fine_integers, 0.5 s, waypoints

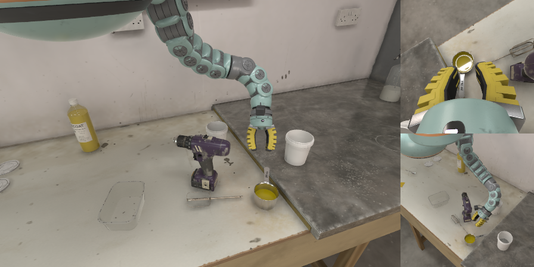R 316 -279 155, -59 -24 -77, -37 93 -1, 29. Camera -262 -395 575, 73 43 -54, 48 -88 -5
31579,-27925,15476,4646,-24171,1762,2923

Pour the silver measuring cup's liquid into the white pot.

31548,-27998,10828,4644,-24172,1782,2769
